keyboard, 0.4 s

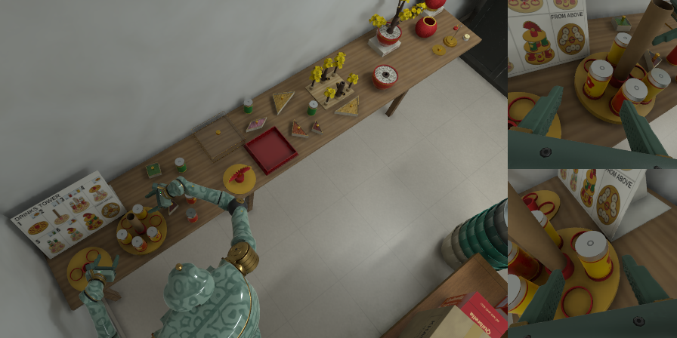R -448 1799 636, -78 59 -22, -27 0 96, 70. L -590 1751 361, 2 55 83, 100 0 -2, 70. Base. Camera 1942, 3 91 42, 100 -4 0

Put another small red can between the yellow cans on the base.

R> d90 r6 w25 e11 l2
